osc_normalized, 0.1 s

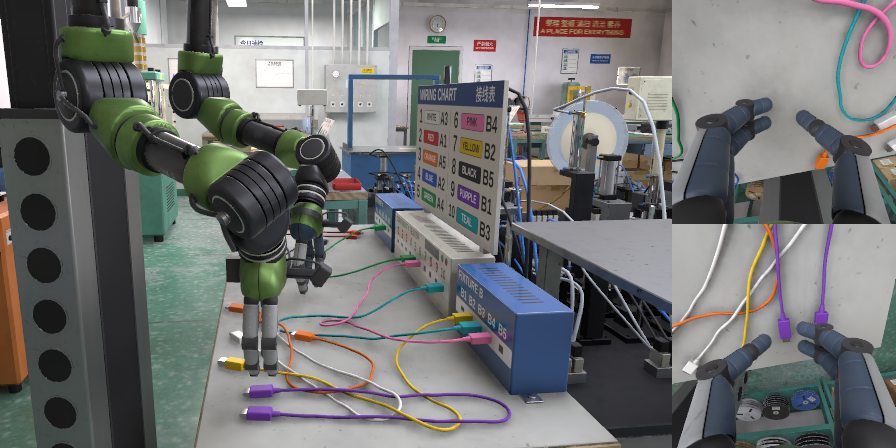R 317 -317 56, 0 0 -100, 13 -99 0, 28, tips 0 -23 145, 12 22 146, -12 22 147. L 306 31 42, 0 0 -100, -14 -99 0, 26, tips 0 22 145, 12 -21 146, -12 -21 146. Base. Camera 497 -982 383, -13 97 -22, 99 13 0

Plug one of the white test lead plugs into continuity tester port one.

[-0.001, 0.002, 0.001, 0.000, 0.000, 0.000, 0.56, 0.000, 0.000, 0.000, 0.000, 0.000, 0.000, 0.000, 0.000, 0.000, 0.012, -0.111, 0.002, 0.000, -0.002, -0.165, 0.58, 0.000, 0.000, 0.000, 0.000, -0.007, -0.001, 0.000, 0.000, 0.000, 0.000, 0.000, 0.000]
